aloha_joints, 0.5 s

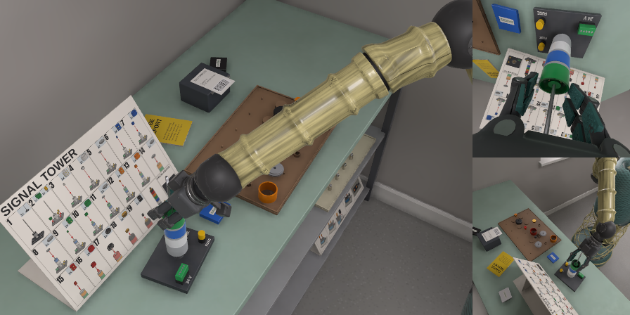R joints 142 -13 42 86 -63 -42 80, 813 248 198, 60 1 -80, -1 100 0, 58. Torso joints 518. Base. Camera 307 757 1122, 37 -57 -74, -84 -54 0
[2.479, -0.226, 0.737, 1.503, -1.094, -0.737, 1.395, 0.52, 0.518, 0.000, 0.000, 0.000]

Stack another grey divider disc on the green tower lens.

[2.517, -0.224, 0.747, 1.541, -1.083, -0.736, 1.411, 0.54, 0.518, 0.000, 0.000, 0.000]
